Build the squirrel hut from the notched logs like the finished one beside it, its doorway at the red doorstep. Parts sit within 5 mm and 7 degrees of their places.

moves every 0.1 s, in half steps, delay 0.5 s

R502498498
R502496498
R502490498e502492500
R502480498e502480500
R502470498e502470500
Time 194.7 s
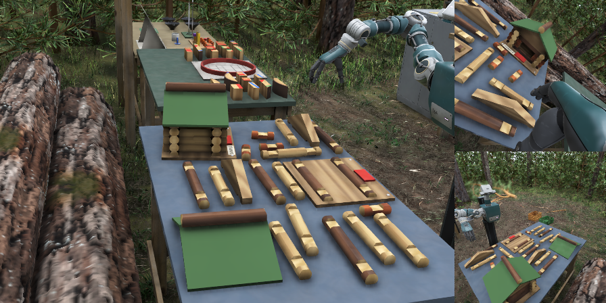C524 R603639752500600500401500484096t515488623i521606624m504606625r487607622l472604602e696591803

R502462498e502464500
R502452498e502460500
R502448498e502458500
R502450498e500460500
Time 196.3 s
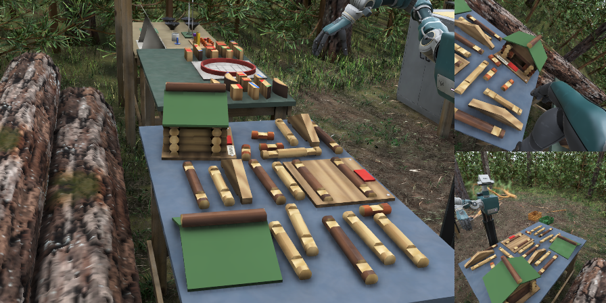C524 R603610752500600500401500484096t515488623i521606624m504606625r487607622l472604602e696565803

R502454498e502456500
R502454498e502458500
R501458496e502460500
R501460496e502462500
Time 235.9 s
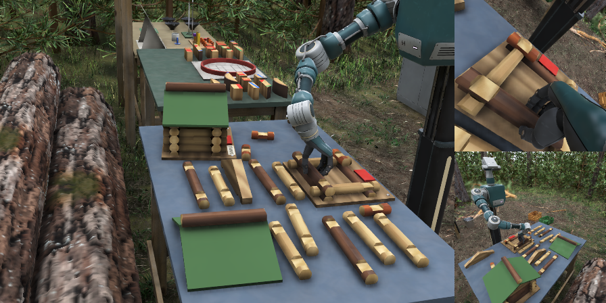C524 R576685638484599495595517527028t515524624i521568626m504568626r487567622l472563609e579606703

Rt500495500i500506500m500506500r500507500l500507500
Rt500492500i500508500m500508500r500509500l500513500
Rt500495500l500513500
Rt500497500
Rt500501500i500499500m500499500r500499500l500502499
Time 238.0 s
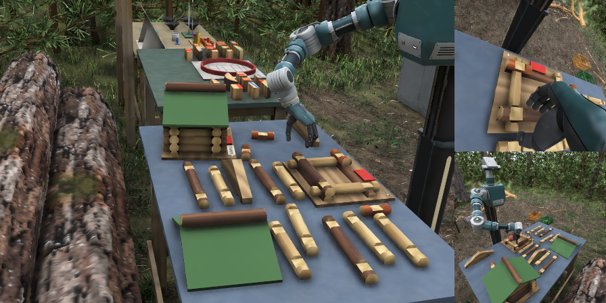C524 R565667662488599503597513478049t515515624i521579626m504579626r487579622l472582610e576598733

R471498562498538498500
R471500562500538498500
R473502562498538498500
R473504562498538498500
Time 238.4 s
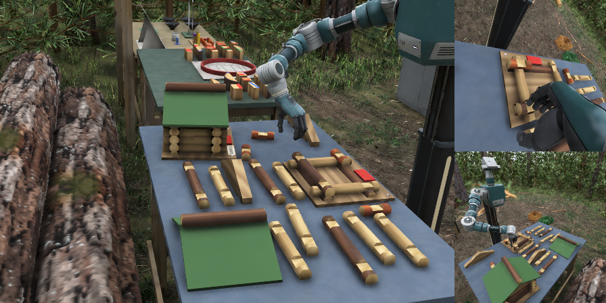C524 R558665676491599505587510452049t515515624i521579626m504579626r487579622l472582610e580596747

R473504562498538498500
R473506562498536498500
R474506564498536498500
R474508564496538500500
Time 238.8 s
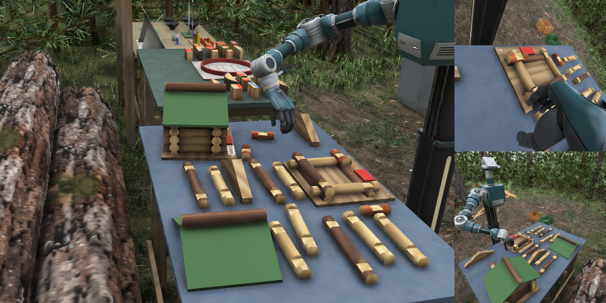C524 R552666690495600506571508430049t515515624i521579626m504579626r487579622l472582610e585594759

R473512562496538500500
R471516562498538500500e519490522
R473518562498538500500
R473520562496536500500
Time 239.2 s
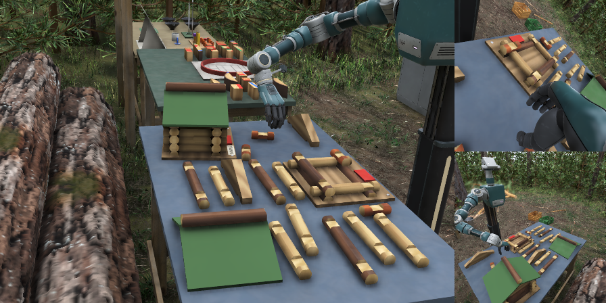C524 R546667703497600504549505413049t515515624i521579626m504579626r487579622l472582610e591592767

R477528557496534500500
R478534551498530500500
R485538538498524500500
R489540524498516500500
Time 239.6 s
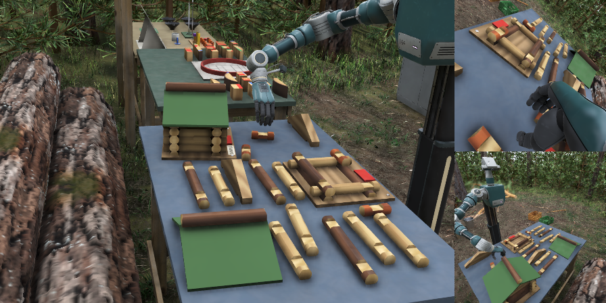C524 R540670717499600503523503403049t515515624i521579626m504579626r487579622l472582610e597590774

R495532511500508502500
R500514502
hold
hold
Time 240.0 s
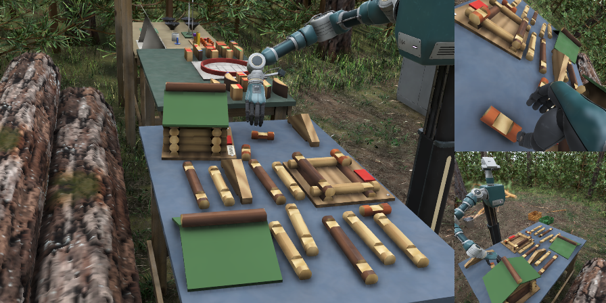C524 R535676729500600500499500400049t515515624i521579626m504579626r487579622l472582610e600591776

hold
hold
hold
hold
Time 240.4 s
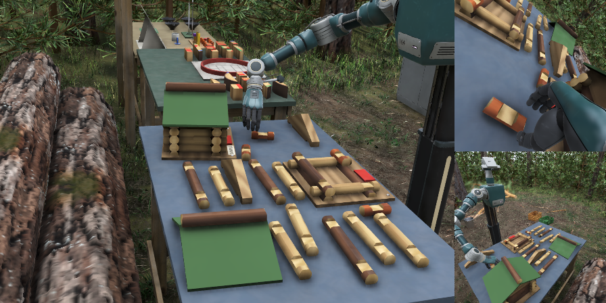C524 R533681731499600500494500400049t515515624i521579626m504579626r487579622l472582610e601595775

hold
R504514498
R504530498500500498500
R504536498
R502532498
R504526500
R504518500t500503500i500496500m500497500r501497500l500499500
R504510498t500509500i500491500m500491500r501491500l500493500
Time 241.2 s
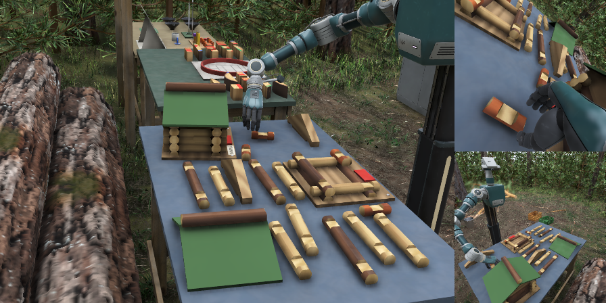C524 R533682732499600500494500400049t515515624i521579626m504579626r487579622l472582610e601595774

R502506498t500512500i500487500m500487500r500488500l500490500
Rt500511500i500487500m500487500r500487500l500490500
Rt500510500i500493500m500494500r500494500l500490500
Rt500504499i500497499m500499499r500495500l500492500
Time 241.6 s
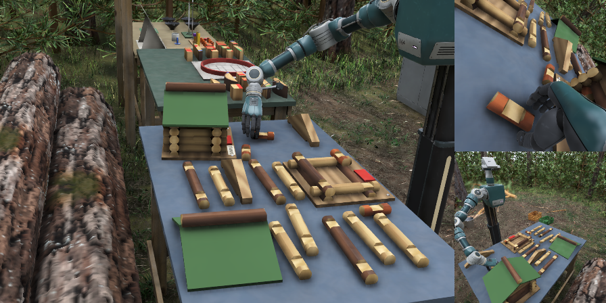C524 R533690731500600500494500400049t515515624i521579626m504579626r487579622l472582610e600599770

Rt501513497i499494498m500498498
Rt502520494i499489496m500495497
Rt502521493i499488496m500494497
R503494496t502522494i500485496m500491498r500498500l500498500
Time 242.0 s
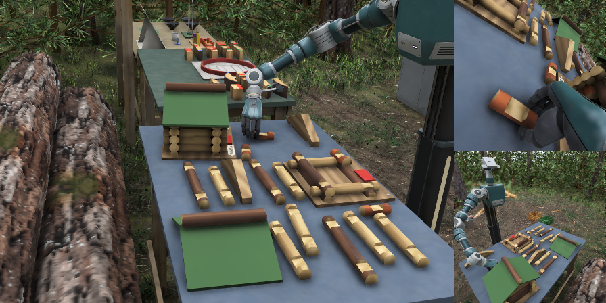C524 R533691731500600500494500400030t515523625i521568626m504568626r487568622l472572610e599601769

R509476491500498500500r500497500l500497500
R514454484500494500500t501521494m501491498e503470522
R528440466500484502500
R541436444500474500500
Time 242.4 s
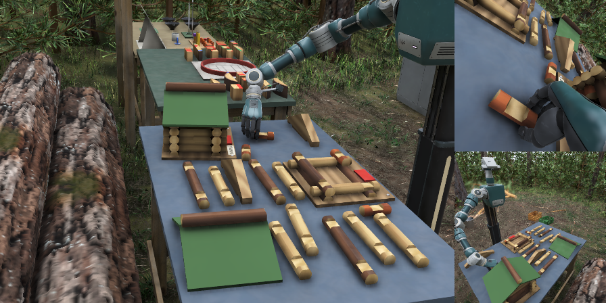C524 R533691732500600500494500400029t515524625i521568626m504569626r487563622l472565610e599601769

R555444427502468500500
R560452418502464500500
R566462415500462500500
R566466413498460498500e482496488
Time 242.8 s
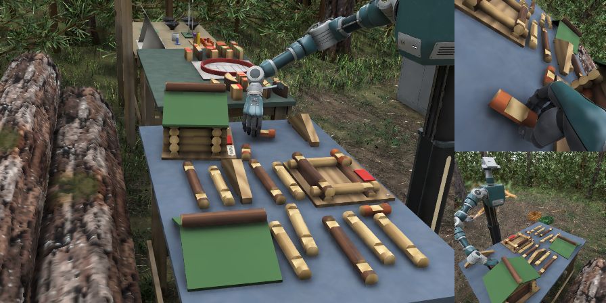C524 R535687730500600500496500400028t515525624i522567626m504568626r487560622l472562610e600598772

R568472413500460498500
R565476411500460500500
R566480413500460500500
R566484413500460498500
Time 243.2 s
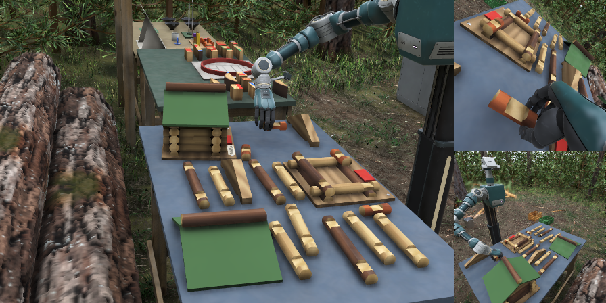C524 R545676716499600501518501402028t515525624i522567626m504568626r487560622l472562610e600592776

R566486413500462498500
R566488413500462500500e465518448
R566490413500460500500e462518440
R566492413500460500500e463520432
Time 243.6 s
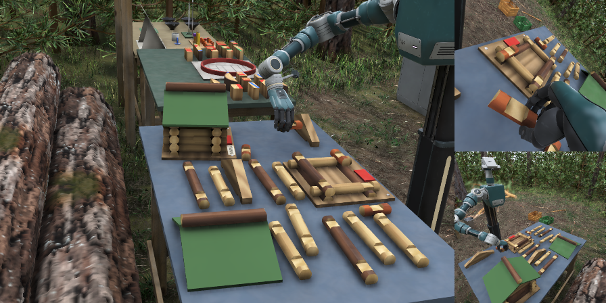C524 R558670698499600500545501411028t515525624i522567626m504568626r487560622l472562610e596592772

R566494413500460500500
R566496413500462500500
R566498413500462498500
R566500413500462498500
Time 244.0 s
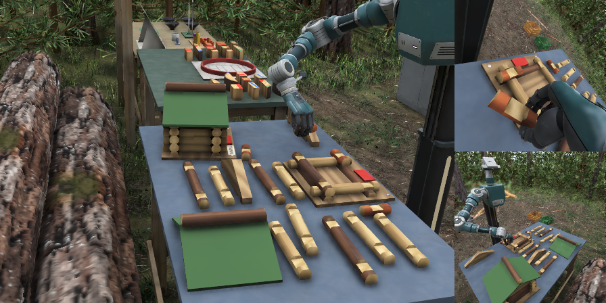C524 R572667680500600500569501427028t515525624i522567626m504568626r487560622l472562610e590597762

R566502415500460500500
R566504415498460500500t503522494e486514391
R564508413498462500500
R564512413500462500500
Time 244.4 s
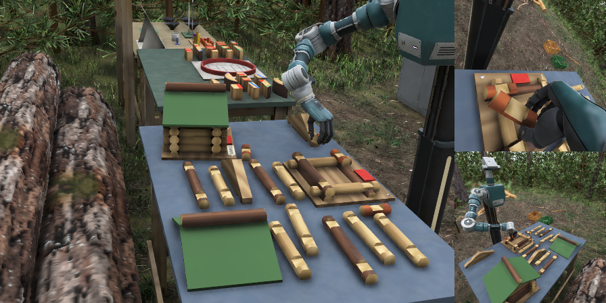C524 R585666661499600500587501450028t515525624i522567626m504568626r487560622l472562610e582602746

R566516413500460500500
R564520415500462500500
R559526424500466500500
R550530435498472500500
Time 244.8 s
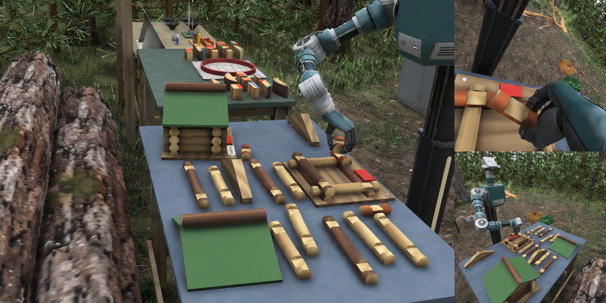C524 R599666643500600500597500478028t515525624i522567626m504568626r487560622l472562610e579606724

R535536455498480500500
R521536473498488502500e537522459
R511524489500494502500e528520480
R506508497500498500500
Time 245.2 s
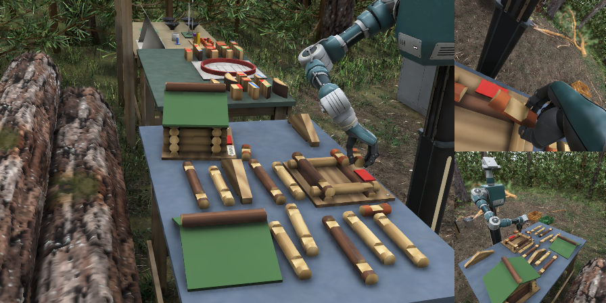C524 R612670625500600500600499506028t516524624i522567626m504568626r487560622l472562610e582609698

hold
hold
hold
hold
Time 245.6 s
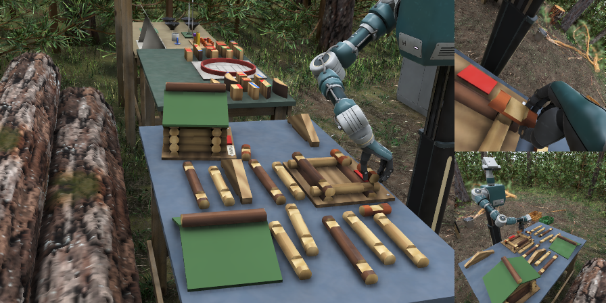C524 R619677615500600500598500522028t516524624i522567626m504568626r487560622l472562610e590612684

R502500502
hold
hold
hold
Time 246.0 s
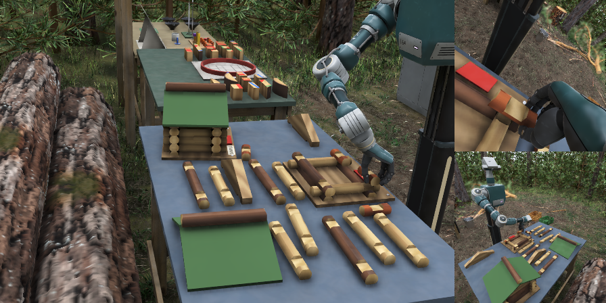C524 R620678614500600500597500523028t516524624i522567626m504568626r487560622l472562610e592613683

R500512500502498502500
R500522500
R502524500
R504520500500498500500
R504518500
R502514500
R500508500
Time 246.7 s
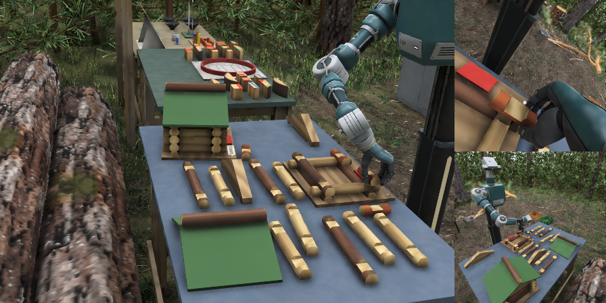C524 R620679614500600501597500523028t516524624i522567626m504568626r487560622l472562610e592614683

R502504502t501517496i499489497m500494498
Rt500506499i500496499m500498499
R502500502t500499500i500501500m500501500r500501500l500501500
Rt500499500i500502500m500502500r500502500l500502500
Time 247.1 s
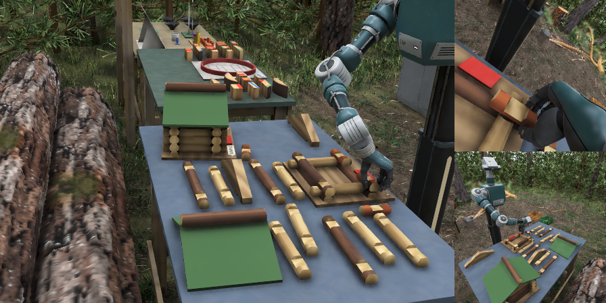C524 R620684614500600501597500524028t516524624i522567626m504568626r487560622l472562610e594615681

Rt500499500i500502500m500502500r500503500l500503500
Rt500498500i500502500m500502500r500503500l500503500
Rt500495500i500506500m500505500r500507500l500507500
Rt500492500i500509500m500509500r500513500l501512500
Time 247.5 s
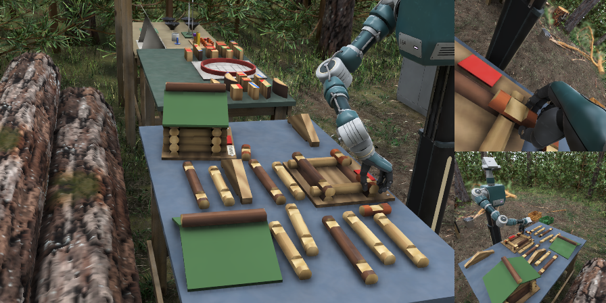C524 R620685614500600501597500524029t516524625i522567626m504568626r487560622l472562610e594615681

Rt500494500l500513500
Ri499504499m500504499r500511500l500511499
hold
R500490500500502500500
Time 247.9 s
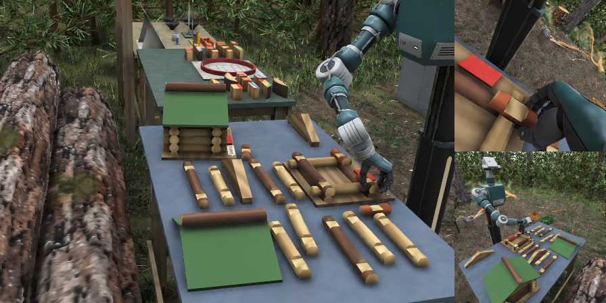C524 R620685614500600501597500524033t516522625i522570626m504570626r487563622l472564610e594615681

R498472500500504500500
R492456499500510500500
R484448498498520500500
R480452499498526500500
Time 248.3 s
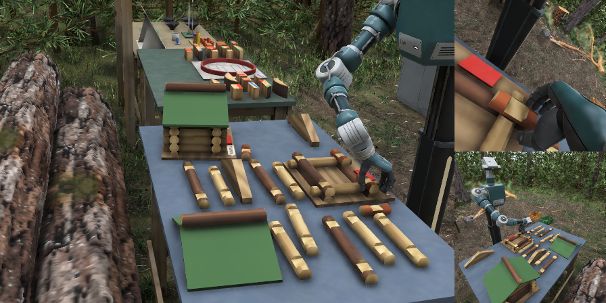C524 R620685614500600501597500524049t515515625i522578626m504579626r487576622l472578610e594615681

R478466499500528500500
R479478497500524500500
R485490496498520500500
R490498497498514500500
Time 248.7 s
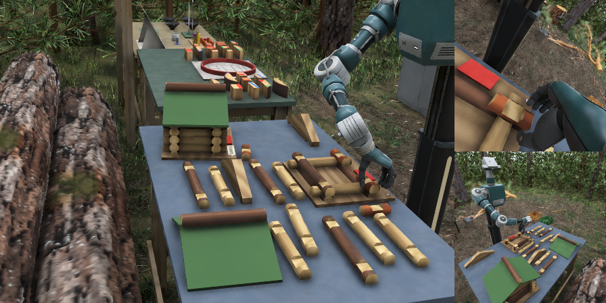C524 R619680614500600501598500521049t515514625i521579625m504578625r487579622l472581609e592614683

R496500500500508500500
hold
hold
hold
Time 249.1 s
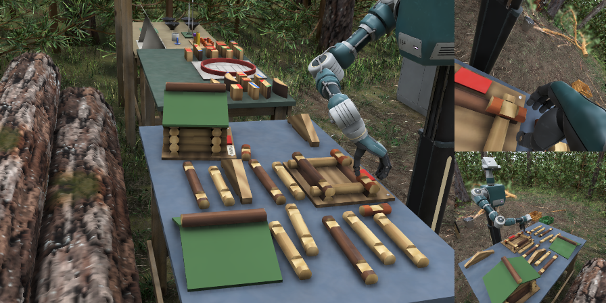C524 R614672614500600500600500502049t515514625i521579625m504578625r487579622l472581609e588613688

hold
B501502502
B506510510
B513522523
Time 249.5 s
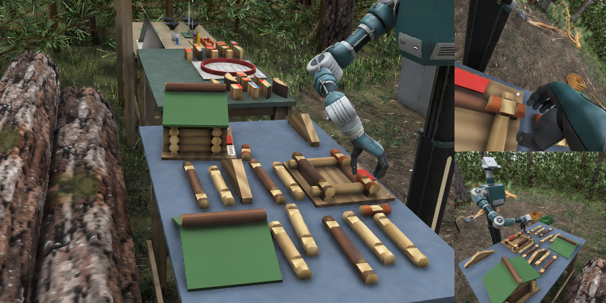C524 R613672613500600500600500495049t515514625i521579625m504578625r487579622l472581609e588613690

B520535536
B525546545
B529552551
B529554553
B527551550
B524544544
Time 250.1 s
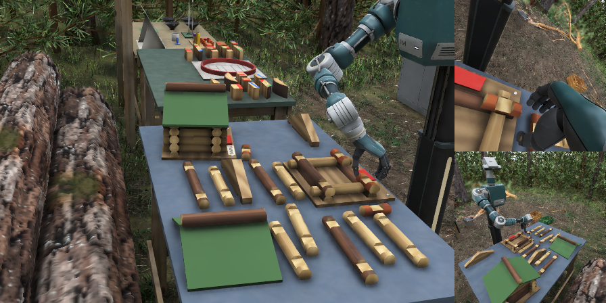C524 R613672609500600499600500498049t516514625i521579625m504578625r487579622l472581609e586613683

B519533535
B512521523
B504509509
hold
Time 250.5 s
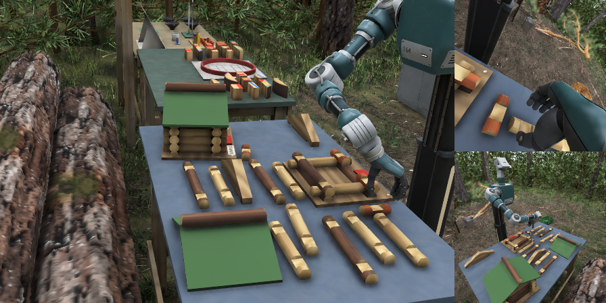C524 R618672576500600500599500512049t516514625i521579625m504578625r487579622l472581609e581613647

hold
hold
hold
hold
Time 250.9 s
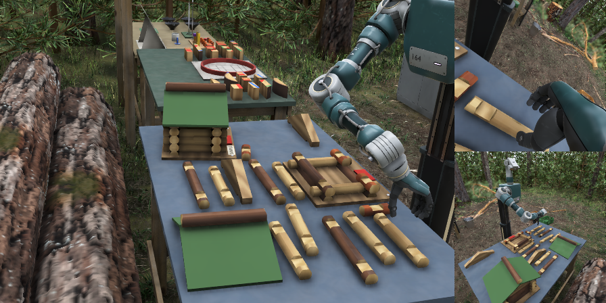C524 R625672553500600500597500523049t515514625i521579625m504578625r487579622l472581609e580613621

hold
hold
hold
R498514502
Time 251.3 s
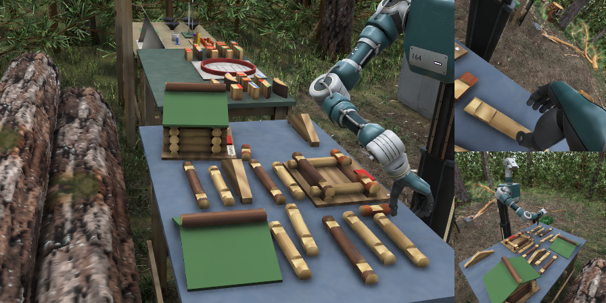C524 R625672555500600500597500523049t516514625i521579625m504578625r487579622l472581609e580613621

R496530500
R498544500
R500550500
R502548500
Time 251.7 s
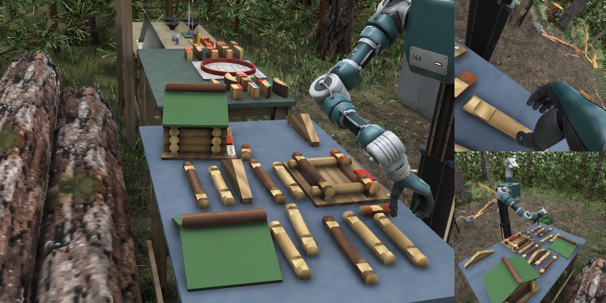C524 R625672554500600500597500523049t516514625i521579625m504578625r487579622l472581609e580613621

R502542500
R502538500
R500534502
R500526500
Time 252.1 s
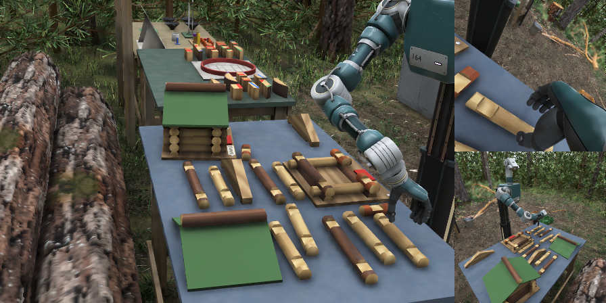C524 R624678554500600500597500523049t515514625i521579625m504578625r487579622l472581609e582615621

R502520500t499504500i500498500m500498500r500497500l500496500
R504512500t499510500i500492500m500492500r500491500l500490500
R502508502500502500500t500513500i500488500m500488500r500487500l500486500
Rt500512500i500489500m500488500r500487500l500487500
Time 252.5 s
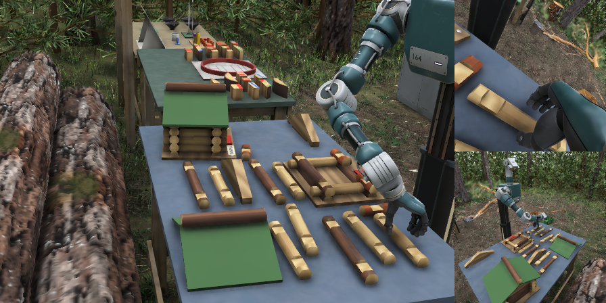C524 R624687554500600500597500523049t516514625i521579625m504578625r487579622l472581609e586618620

Rt500499500i500489500m500489500r500494500l500495500
Rt501507498i500500499m500501500r500497499l500501500
R500500500t501518495i500498499m500501499r500500499
Rt502526492i500497498m500502498r500500499
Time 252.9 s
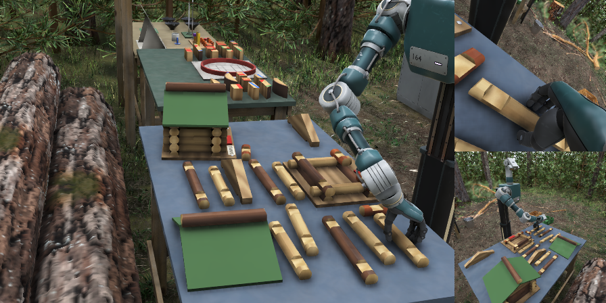C524 R624692554500600500597500523043t515518625i521576625m504576625r487576622l472577609e588619619

Rt501521494i500492498m500497498r501495499
R502494502t500519495i499487497m500492498r501494498l500497500
R501476506500502500500i499485496
R498458512500508500500
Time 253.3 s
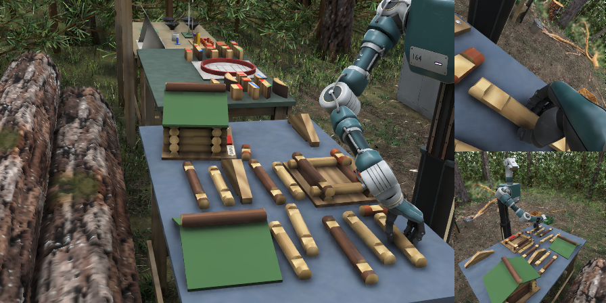C524 R624692554500600500597500522030t515521625i521566626m504566626r487566622l472567609e588619620

R493446527500518500500t499520494i500488497r500496499e453492546
R487442542500528500500
R484448550500534500500
R483460555500538500500
